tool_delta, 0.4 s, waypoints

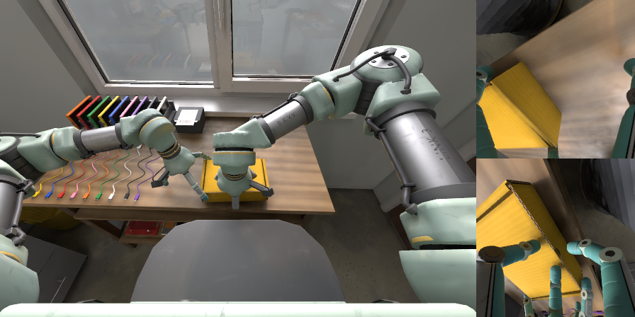R -9 466 272, -1 98 20, -85 10 -52, 42, tips 0 -33 144, 24 14 144, -23 13 143. L -153 501 333, 23 97 1, -97 23 -3, 142, tips 0 101 134, 77 -52 138, -79 -52 138. Base. Head 0 49. Camera 536, 0 76 65, 100 0 0

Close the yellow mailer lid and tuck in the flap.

R500500503499500500549t500474504i517510503m475514504 L500501500500500499500t500500500i508502497m492501497 B500500500
